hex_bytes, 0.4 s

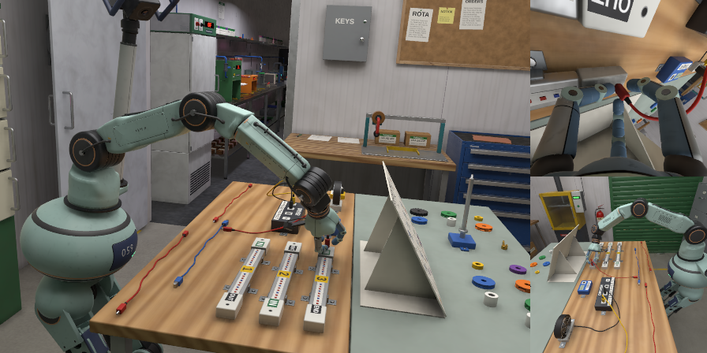R 203 514 1281, 27 80 53, 37 -60 71, 23, tips 0 -15 144, 20 10 146, -18 10 146. Base. Camera 561, 1 25 97, 100 -5 0

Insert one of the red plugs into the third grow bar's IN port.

82F80C58987481287AC8D8007CB812800800800800800800800800800
